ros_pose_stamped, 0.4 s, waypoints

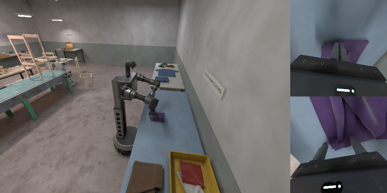R 430 -134 29, 10 0 -100, 100 -1 10, 72. L 438 28 29, 43 0 -91, 91 0 43, 4. Base. Camera 506 -1493 1180, -13 85 -50, 99 16 2
right_pose: {position: {x: 0.4297, y: -0.1338, z: 0.0292}, orientation: {x: 0.709, y: 0.704, z: 0.036, w: 0.034}}
right_gripper: {position: 0.0724}
left_pose: {position: {x: 0.4377, y: 0.0277, z: 0.0289}, orientation: {x: 0.691, y: 0.689, z: 0.153, w: 0.155}}
left_gripper: {position: 0.0039}
base: {forward: 0.0000, left: 0.0000, turn_left: 0.000}

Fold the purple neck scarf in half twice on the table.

right_pose: {position: {x: 0.4323, y: -0.1190, z: 0.0283}, orientation: {x: 0.710, y: 0.705, z: 0.006, w: 0.004}}
right_gripper: {position: 0.0633}
left_pose: {position: {x: 0.4370, y: 0.0284, z: 0.0281}, orientation: {x: 0.685, y: 0.682, z: 0.182, w: 0.180}}
left_gripper: {position: 0.0009}
base: {forward: -0.0001, left: 0.0000, turn_left: 0.000}
